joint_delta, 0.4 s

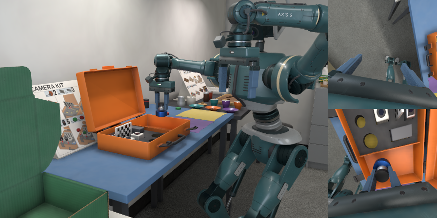R joints 99 46 -90 110 -82 94 30, 426 -177 148, 0 -1 -100, 57 -82 0, 31. L joints -30 134 38 85 126 -92 21, 461 351 299, 0 0 -100, 0 -100 0, 110. Torso joints 346. Base. Camera 1009 965 417, -45 -87 -21, -89 46 1

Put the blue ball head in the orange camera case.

R475375494391477479513492 L500500500500500500500500 B500500500
